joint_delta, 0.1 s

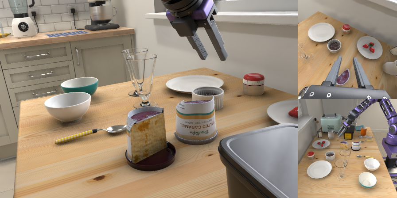R joints -115 -46 -97 118 -77 30 -146, 571 33 181, 60 24 -76, 42 -91 4, 36. Torso joints 62. Camera 224 -433 293, 36 87 -34, 91 -40 -7

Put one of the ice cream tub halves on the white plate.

R478625443570372451810526
